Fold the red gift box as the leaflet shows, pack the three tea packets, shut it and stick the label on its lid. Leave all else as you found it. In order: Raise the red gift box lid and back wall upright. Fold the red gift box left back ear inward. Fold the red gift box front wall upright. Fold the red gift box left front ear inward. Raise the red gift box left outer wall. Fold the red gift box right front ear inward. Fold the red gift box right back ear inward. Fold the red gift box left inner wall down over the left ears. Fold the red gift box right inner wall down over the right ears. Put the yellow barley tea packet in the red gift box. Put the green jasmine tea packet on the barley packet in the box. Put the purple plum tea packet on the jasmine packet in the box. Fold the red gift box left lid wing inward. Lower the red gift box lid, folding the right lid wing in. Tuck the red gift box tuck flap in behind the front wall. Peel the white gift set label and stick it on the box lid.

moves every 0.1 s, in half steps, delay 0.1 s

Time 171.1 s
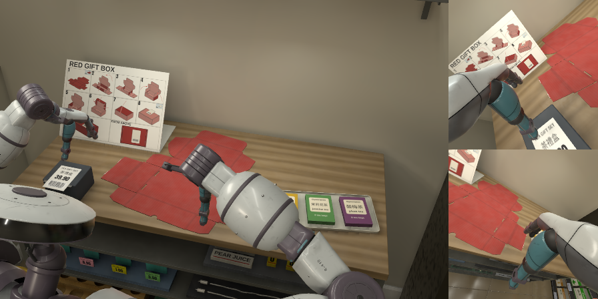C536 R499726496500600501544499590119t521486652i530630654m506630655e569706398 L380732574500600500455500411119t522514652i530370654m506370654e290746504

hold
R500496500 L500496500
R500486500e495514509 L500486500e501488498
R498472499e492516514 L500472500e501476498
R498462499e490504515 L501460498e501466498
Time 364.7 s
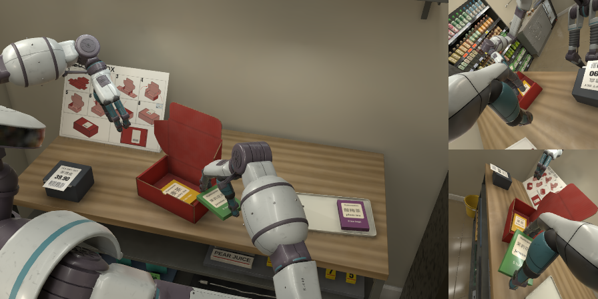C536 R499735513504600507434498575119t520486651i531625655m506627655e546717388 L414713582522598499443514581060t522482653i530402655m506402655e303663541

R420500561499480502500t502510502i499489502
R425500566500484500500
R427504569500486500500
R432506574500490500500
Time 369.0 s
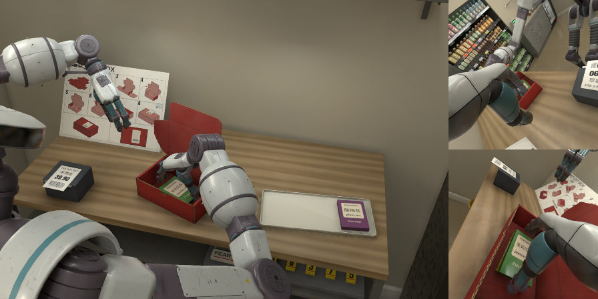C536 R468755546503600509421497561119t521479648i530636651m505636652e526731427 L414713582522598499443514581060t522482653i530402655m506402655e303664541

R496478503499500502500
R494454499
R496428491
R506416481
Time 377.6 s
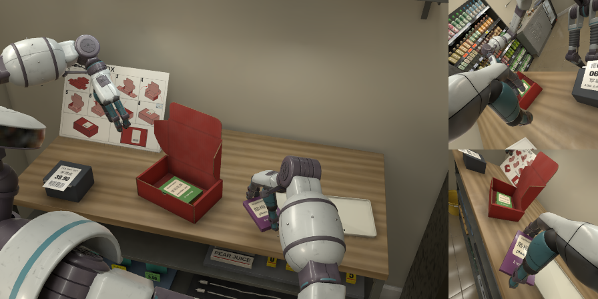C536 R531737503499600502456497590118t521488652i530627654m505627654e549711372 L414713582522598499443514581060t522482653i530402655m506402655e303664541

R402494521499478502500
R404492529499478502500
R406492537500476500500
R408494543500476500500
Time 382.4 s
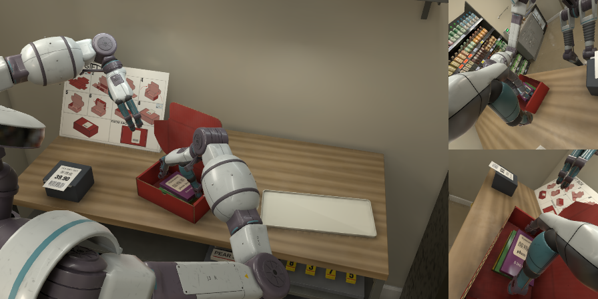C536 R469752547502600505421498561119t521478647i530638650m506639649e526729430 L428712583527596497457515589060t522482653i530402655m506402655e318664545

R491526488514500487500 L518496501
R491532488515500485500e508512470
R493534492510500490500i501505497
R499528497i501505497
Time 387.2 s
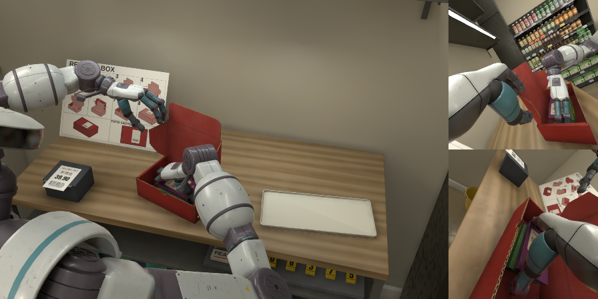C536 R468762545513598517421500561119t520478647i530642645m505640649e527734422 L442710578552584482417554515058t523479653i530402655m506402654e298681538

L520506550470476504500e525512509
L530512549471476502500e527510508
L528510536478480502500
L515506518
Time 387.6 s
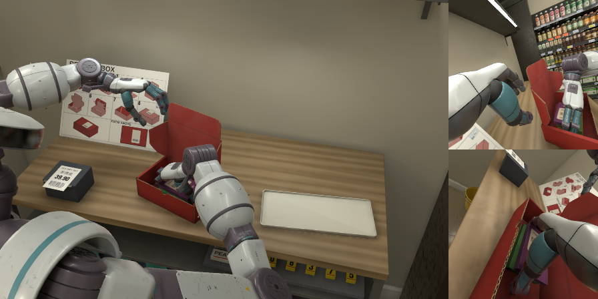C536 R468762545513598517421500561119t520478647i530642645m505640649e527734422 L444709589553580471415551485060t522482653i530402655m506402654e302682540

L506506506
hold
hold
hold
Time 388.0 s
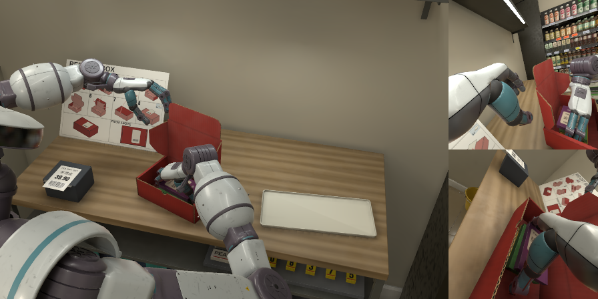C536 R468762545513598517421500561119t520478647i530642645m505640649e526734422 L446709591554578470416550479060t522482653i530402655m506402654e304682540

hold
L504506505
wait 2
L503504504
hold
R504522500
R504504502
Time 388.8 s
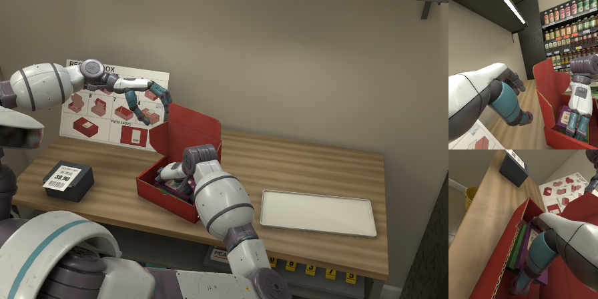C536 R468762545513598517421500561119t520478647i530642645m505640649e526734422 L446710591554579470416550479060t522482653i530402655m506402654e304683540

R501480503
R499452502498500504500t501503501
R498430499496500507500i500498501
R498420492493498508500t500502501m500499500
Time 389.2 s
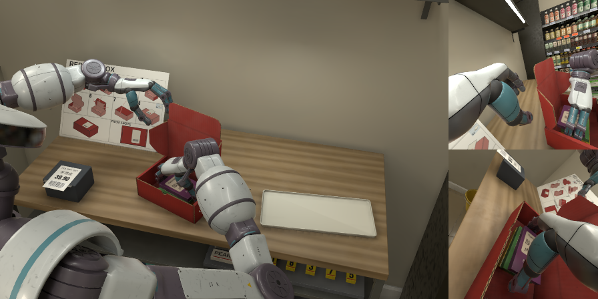C536 R468755545511598516421499561119t521481648i530641646m506637650e527732423 L446710592554579470416550479060t522482653i530402655m506402654e304683540

R501416487492498510500t500496499i500502500m500500501
R501448489t500499501i500499502m500497503
R502484496t500503503i500494504m500493504
Rt500508504i500490506m500490503
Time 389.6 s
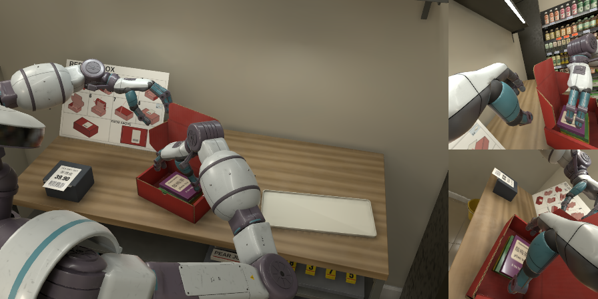C536 R468741543506599513421497561119t521480648i530641647m506635652e529726426 L446710591554579470416550479060t522482653i530402655m506402654e304682540

Rt500510504i500489506m500489502
R500500500t500511502i500489504m500489500
R505482487499500502500t500510501i500489502m500489500 L498500499
R512454461500500504500i500491501m500490500 L495498497
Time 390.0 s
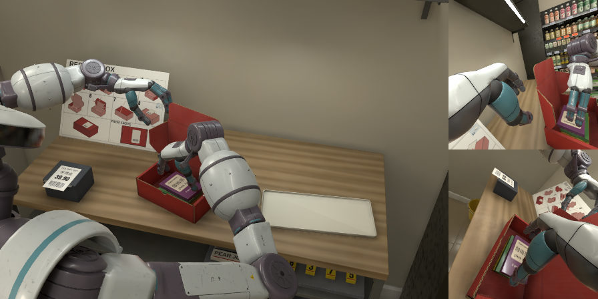C536 R468741543506599512421497561110t521493653i530626654m506621654e529726427 L446710591554579470416550479060t522482653i530402655m506402654e304683540

R529444439499502506500t500505500i500492500m500490500 L494498494
R553458424499504506500t500507500i500491500m500490500
R571476421500504509500t500509500i500490500m500489500
R583484425499506511500t500510500i500490500m500489500
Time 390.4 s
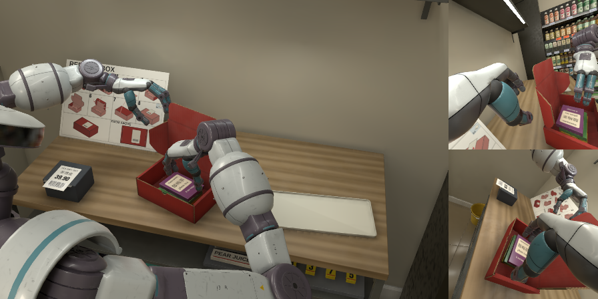C536 R476731529502599513422494562089t522502653i530614655m506608654e536723417 L445710591554579470416550479060t522482653i530402655m506402654e303682540

R590482433498510515500t500510500i500489500m500495500
R593476444498516520500t500511500i500489500m500496500
R592470457498522524500t500503500i500499500
R591466472499524527500t500508500i500496500m500495500
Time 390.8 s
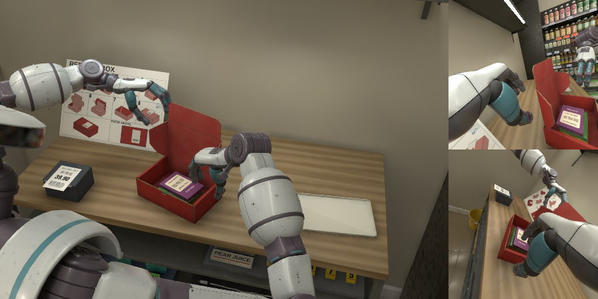C536 R495726516491599513429484569065t521514653i530600655m506599654e543721395 L445710591554579470416550479060t522482653i530402655m506402654e303682540

R585464490501524528500t500501500i500498500m500499500
R579466510501526528500t500499500i500499500e507492467
R568468531503526527500t500501500i500499500e502498488
R557472545505524528500t500502500m500501500
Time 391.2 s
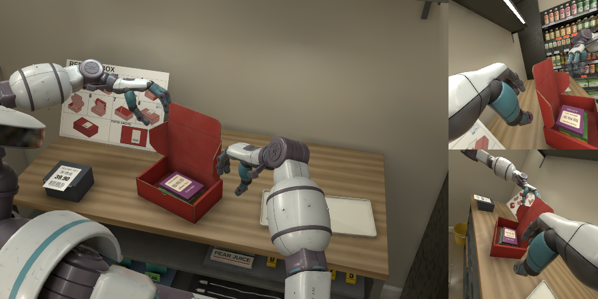C536 R512718515473595517448471581062t521515653i530599655m506598654e545719384 L445710591554579470416550479060t522482653i530402655m506402654e303682540

R545476559506524526500t500502500
R532480570508526527500
R516482578509524525500
R497488580510522524500
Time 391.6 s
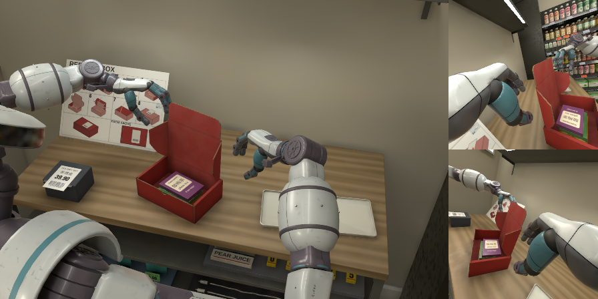C536 R520712528458586528471458586060t522517653i530598655m506598654e543722389 L445710591554579470416550479060t522482653i530402655m506402654e303682540

R484494571510518519500
R479500550508514511500
R485500528506508506500
hold
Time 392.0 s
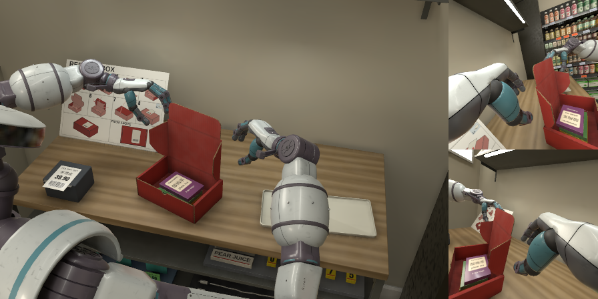C536 R518710541451579537486451586060t521517653i530598655m506598654e539727397 L445710591554579470416550479060t522482653i530402655m506402654e303682540

hold
hold
hold
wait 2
L498498499
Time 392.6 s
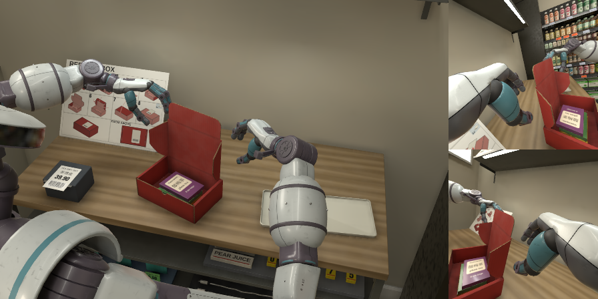C536 R517710543451578539487450586060t521517653i530598655m506598654e539728398 L445710591554579470416550479060t522482653i530402655m506402654e303682540

L496496498
hold
hold
R497502501499502502500 L501502498498498499500
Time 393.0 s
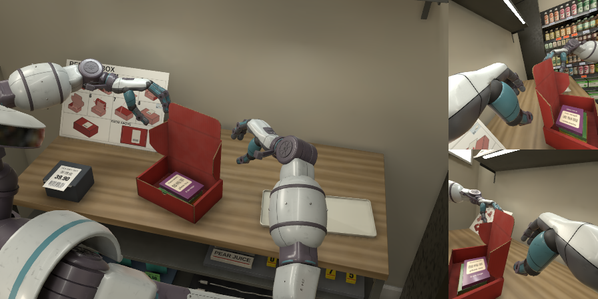C536 R517710543451578539487450586060t521517653i530598655m506598654e539728398 L445709591554579470416550479060t522482653i530402655m506402654e302682540

R488508505497512510500 L507508492489488499500e489512494
R476514507495520518500 L512512486481480497500e482522490
R469514506496522523500 L516512479478478495500
R468510508499522522500 L516510475479480493500
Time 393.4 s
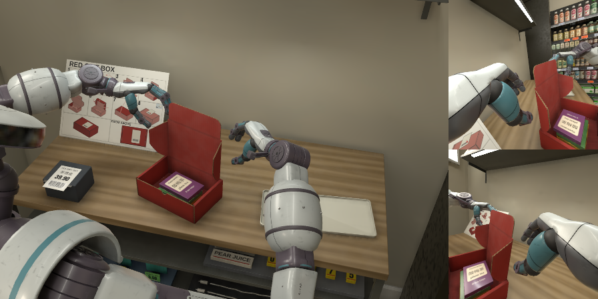C536 R513712544448575541500452588060t521517653i530598655m506598654e538730396 L447711589558575468419549466060t522482653i530402655m506402654e301685538

R468508508499516518500e493514484 L520508472482484492500
R463508509499510513500 L522508469487490495500
R462506511501506507500 L525506468493494496500
R458504513501502503500 L527502467
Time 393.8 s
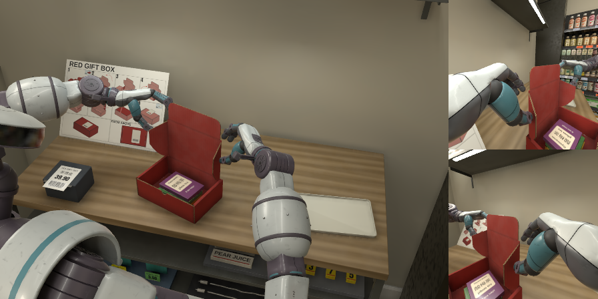C536 R505713546444568547516453587060t521517653i530598655m506598654e536733393 L451712582565568466425547453060t521482653i530402655m506402654e298686537

R460498514 L528498465500502500500
R463498514500498500500 L526498469500504500500
R477500508 L518500480
R492500502500498500500
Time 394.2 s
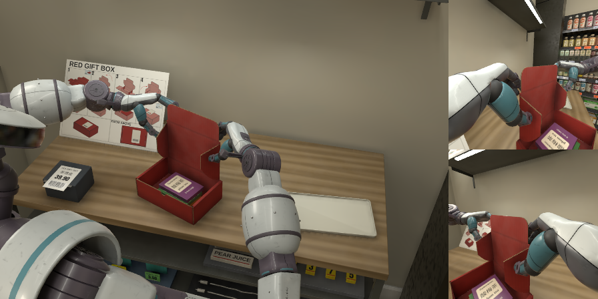C536 R497713549443568547515453587061t520517653i530598655m506598654e534735396 L457712576565568465425547453061t520483653i530402655m506402654e299686538

R497500501 Lt502499500
Rt502501500
R499502497502500501500 L499500497501502498500t503499500
R494506483512492500500t502502500 L495504484506510489500
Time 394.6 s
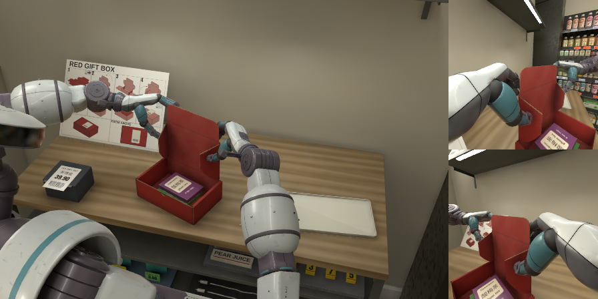C536 R497713549443568546515453587061t520517653i530598655m506598654e534735397 L457712575565568465425547453061t520483653i530402655m506402654e300686538

R486510467522484498500 L489510471511518481500
R480516462523476499500 L484518464509526480500
R477518462519472499500t501501500 L485520462507530483500e512584479
R476522469513472493500 L486526463510528490500e516568484
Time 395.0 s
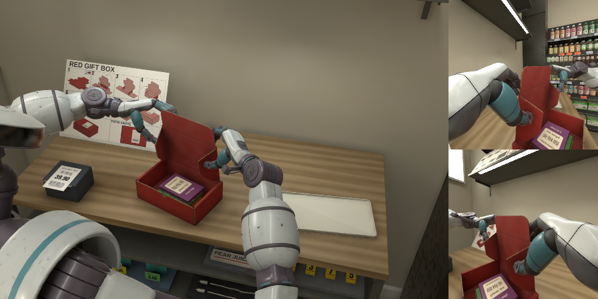C536 R493716542438562547503441581060t522518653i530598655m506598654e531740391 L454714569566563460425559468060t522482653i530402655m506402654e299698535

R474528472506476485500 L489530462516526500500e513544489
R473530474502480480500 L488532464520520504500
R475532475503484479500 L487534465519516506500
R479536479499486481500t499500500 L488538473516512509500t500499500
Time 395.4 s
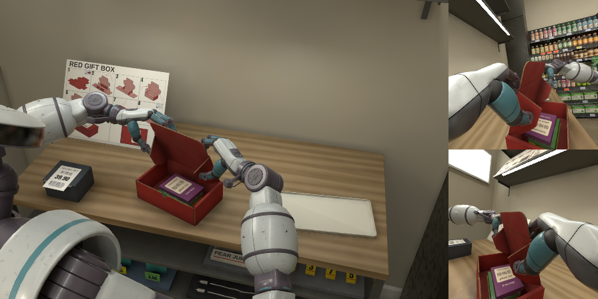C536 R488721536438567541485439578059t522518653i530599655m506598654e529743390 L452720562560567457422562487060t523482653i530402655m506402654e301708532

R485542482493490484500 L491542479512510511500t499499500
R492542486490494490500 L492544486505506512500
R497542485489498494500i501499500 L489544491500502512500i500501500
R501530489492500498500t499500500 L490530497500500509500
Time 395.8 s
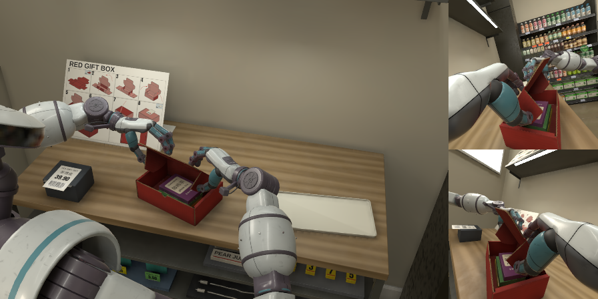C536 R485731532443575533472444578060t522518653i530599655m506598654e530742389 L449730557552575459417556498061t522482653i530401655m506402654e300708532

R500516496 L496514500t499500500
R501506498498498499500i500498500 Le498492504
R500504500e507492499 L500502500i500502500
Rt500500501i499497500e505492498
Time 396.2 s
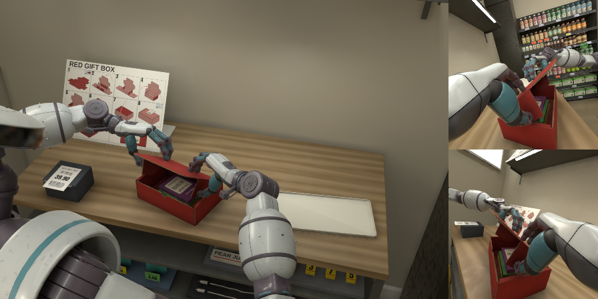C536 R485734530444576531472447580061t521518653i531599655m506598654e530742387 L448733557549577459415553498061t521483653i530401655m506402654e299708532

hold
hold
R515468490500488491500t500496500i499501500m500504500
R528434479502476483500t500494499i499503499m500505500 Lt500498501i500502500
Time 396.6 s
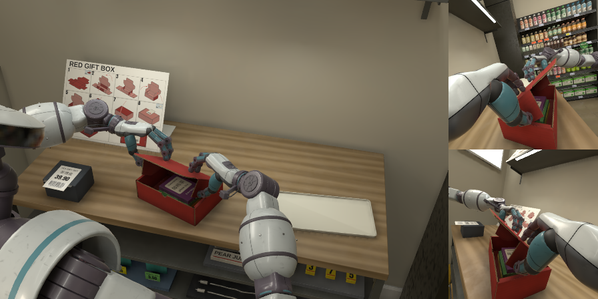C536 R485734530444577530470447580061t521517654i530599655m506598654e531741387 L448733557549577459415553498061t521483653i530402655m506402654e299707532

R520418477506470481500i500504500
R495420479505468482500t501498499
R475418486505466482500 Lt501498500
R462418495506466481500t500501500 Lt501499499
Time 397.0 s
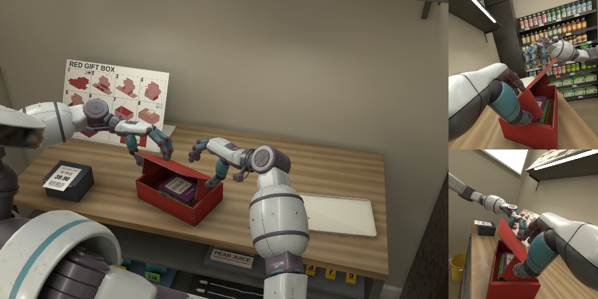C536 R488717525449583522447450568070t521512653i530603655m506603654e536733394 L448733557549577459415553498060t521482654i530402655m506402654e299707532

R448426503508468482500
R437434511511470481500 Li500502499
R423454519511470483500e489470585
R414472523510472485500 L500498500501500503500t500501500i500501500m500498500
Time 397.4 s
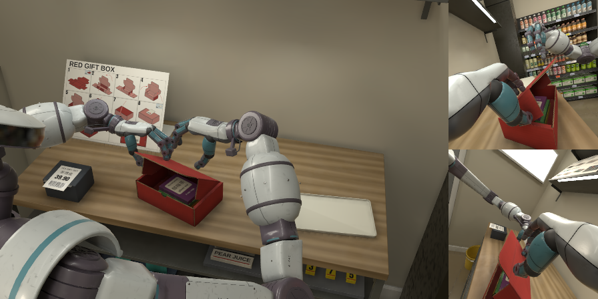C536 R476702526457589517426455550070t521513653i530603655m506603654e537725410 L448733557549577459415553497060t521482653i530401654m506402654e299707532

R414498519508478490500 L497484505504492509500t500505500i500497500m500495500
R426516509507486495500 L494468511509484516500t500506500i500496500
R449530490504492497500 L497460510512478520500
R471536475 L502464508513476526500t500501500
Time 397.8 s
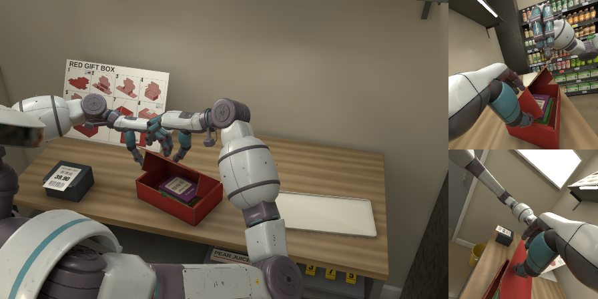C536 R459703529461591516417458536070t521513653i530603655m506603654e532724424 L447729559545582466411546493069t521487653i530398654m506397654e297701533

R481542469t501500500 L518478505512476527500
R484546471 L533494502512476527500
R486548476 L541504500512476527500e540430527
R488548477t502499501 L544504499512476527500e551432528
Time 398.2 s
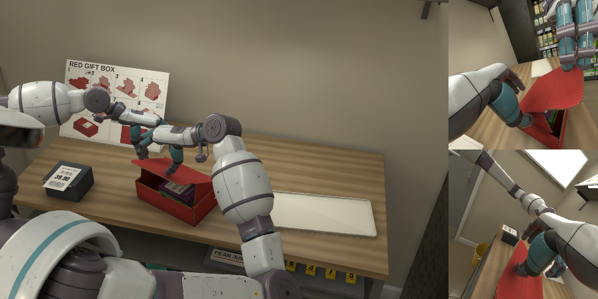C536 R455712523462591516416458535069t520514653i530603655m506603654e531729419 L451727560533592479406528479070t521487653i530397654m506397654e299685538

R487548479 L547502498510476528500
R488552480 L552506497509476530500
R491550484t502499500 L557506497509476530500
R492554486 L560510494507476529500
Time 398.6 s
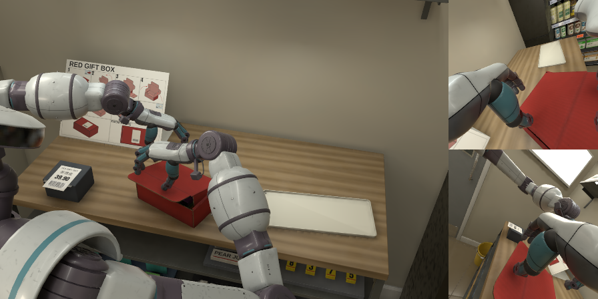C536 R452723519462591516416458535069t521513654i530603655m506603654e530735412 L461728560515598489407510464070t521487653i530397654m506397654e312674544

R492554489e494520469 L563512494506478531500e611466518
R495550493e495516472 L563518489506478531500e620466514
R497532496 L563530485501478530500e621478508
R499518497 L559546480495480529500e623494502
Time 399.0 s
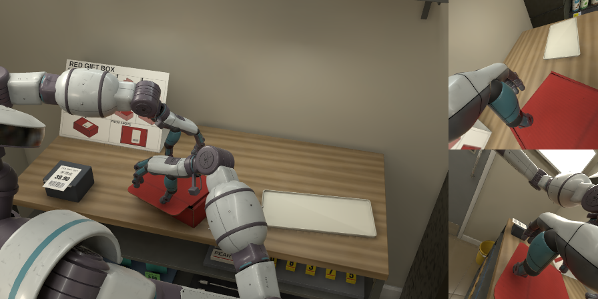C536 R450734517461591516416458535070t522513654i530603655m506603654e529739406 L473731558495600492415492449070t521487653i530397654m506397654e335667548

Rt500499499 L538552477494486524500e591506498
L515550476494492515500e552514497
L500534484496496507500
hold
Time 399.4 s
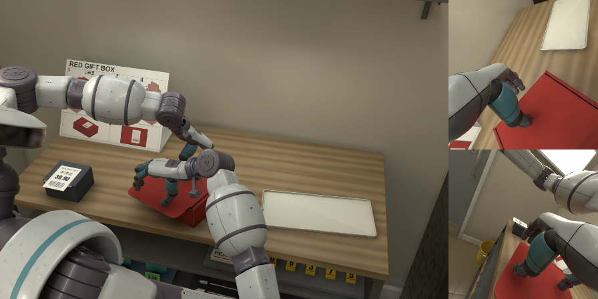C536 R451735516461591516416458535070t522512653i530603655m506603654e529740405 L479742553481597486422476442070t521487653i530397654m506397654e354667547

hold
Rt499500500
hold
Rt499500501
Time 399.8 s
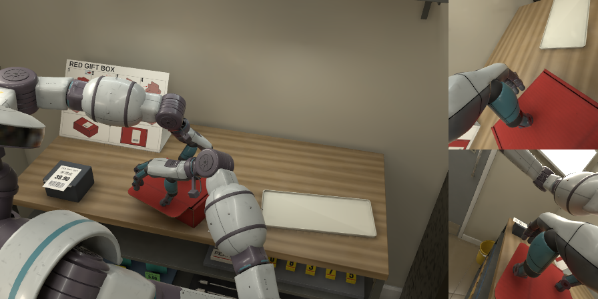C536 R450735516461591516416458535070t522512653i530603655m506603654e528740405 L479742553481597486423476442070t521487653i530397654m506397654e355668547

R496506498t499500501 L502500496
R493518496 L503500490
R492528493 L504500489
R492532493 L505500491
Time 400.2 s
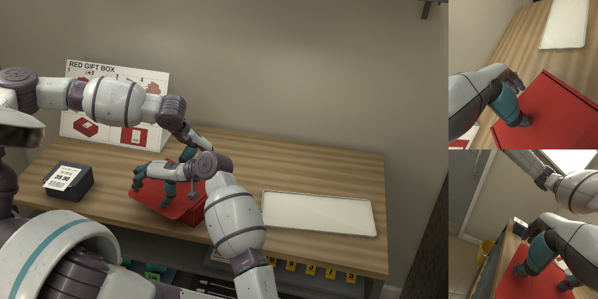C536 R449737516462591516416458535070t521512654i530603655m506603654e528741404 L479742552481597486423476442070t521487653i530397654m506397654e355668547

R494534494 L505500496
R496538498501500503500
R497540501t501498500 Lt502498500
R498540499t501497500 L500504500
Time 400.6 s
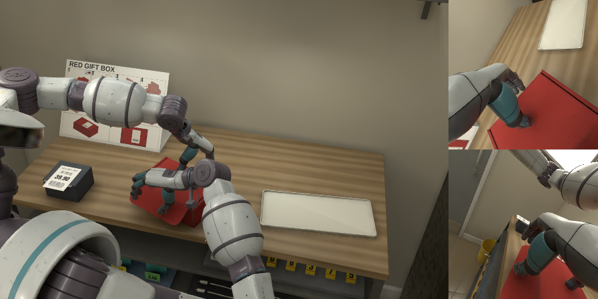C536 R448743515462591516416458535067t521516653i530603655m506603654e527743401 L480742551480597486422476442071t520488653i530397654m506397654e356668547

R498536499t500496500
R500536500t499495500
R500528500t498495500 L502498501498500504500
R502516501 L504496502492500510500
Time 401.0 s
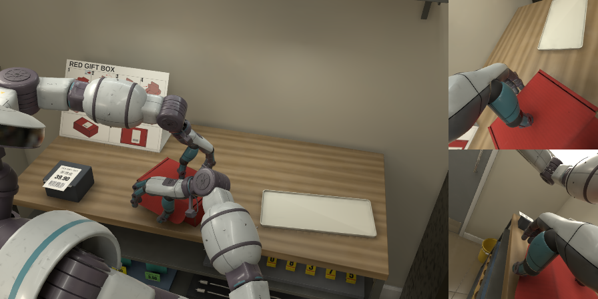C536 R448751514461591516417458535068t524514654i530603655m506603654e525746399 L480742551480597485423475442070t522487653i530396654m506397654e356668547

R504500505t497496499 L506494506489502517500i500502501
R507488508 L509494509482502524500
R509478512t496497499 L510492510479504530500
R511474513t495499500 L511492509478504531500i501505500
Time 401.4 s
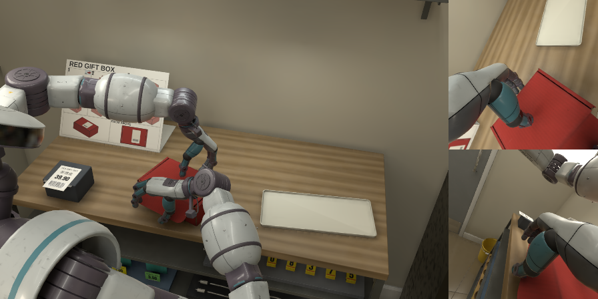C536 R448751515461591516417458536071t524511653i530603655m506603654e525746399 L481741551470593478426462445071t522487653i529393655m506397654e363667546

R510472515t493499500 L511494506480504528500i501506500
R510472515t492500500 L508496502486504522500i501508500e562494484
R510472515 L503498499491502516500t500501500i501509500
R512472516t492501499 L499498497i501510500
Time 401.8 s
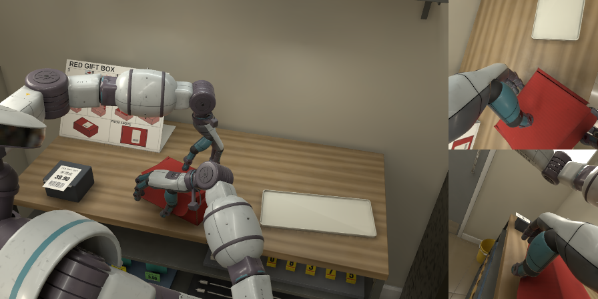C536 R450745517461590516417457536071t524511653i530603655m506603654e526745402 L482739553451580466434440454072t522487653i530392655m506397654e378667543

R512474516t492500499 Li501510500
R509476516t493500499 Li500510500
R509476516
R512476516
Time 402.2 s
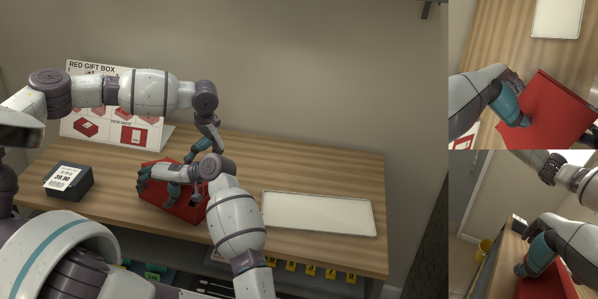C536 R452740520461591516417458536070t519512653i530603655m506603654e526742405 L482739553450579465435439454070t522487653i530397655m506397654e380666542

R514480517t497500500
R514484519
R513488521t498500500
R513492518
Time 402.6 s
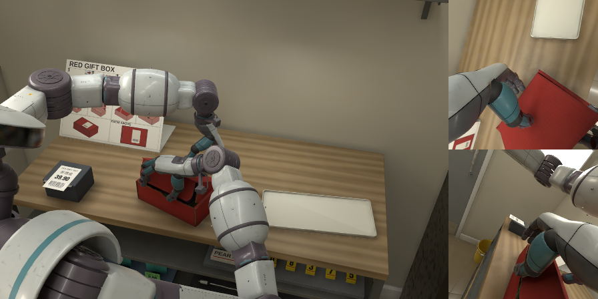C536 R455736524461590516417457536070t519513653i530603655m506603654e527741409 L482738553449579465435438455069t521488653i530399655m506397654e381666542

R510496515t498499500 Li501503499
Lt500499500
Rt498499500
Lt500499501i500502500
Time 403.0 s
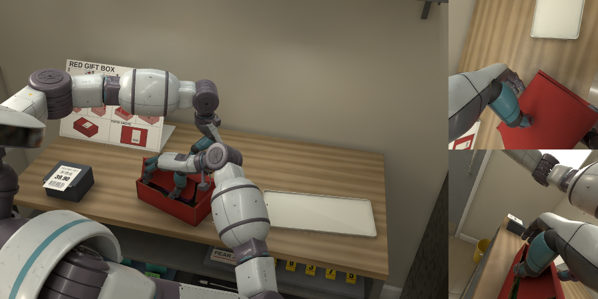C536 R456736526461590516417457536070t520513653i530603655m506603654e526740411 L482738553449579465436438455069t521487653i530400654m506397654e381666542

Rt498500500 Li500501500
R502496501506502497500t499500500e508494493 L498506499
R503498499516508493500 L496512498i500501500
R505498496521510491500 L496516498i500500501
R505498496524512490500 L496520498i500499501
